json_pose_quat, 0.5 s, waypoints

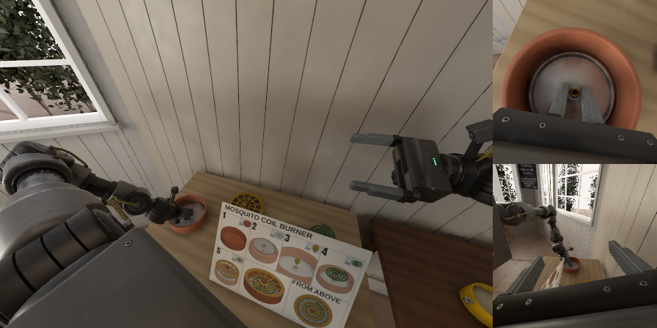R 463 9 488, -23 97 -7, 92 24 30, 110. L 336 524 29, 50 19 -85, 35 -94 0, 23. Camera 121 48 693, 64 43 -64, 56 -83 0
{"right": {"position": [0.463, 0.009, 0.488], "rotation": [0.465, -0.360, -0.637, -0.499], "gripper": 0.110}, "left": {"position": [0.336, 0.524, 0.029], "rotation": [0.050, -0.945, -0.173, -0.272], "gripper": 0.023}}

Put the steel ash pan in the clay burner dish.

{"left": {"position": [0.336, 0.524, 0.028], "gripper": 0.045}}
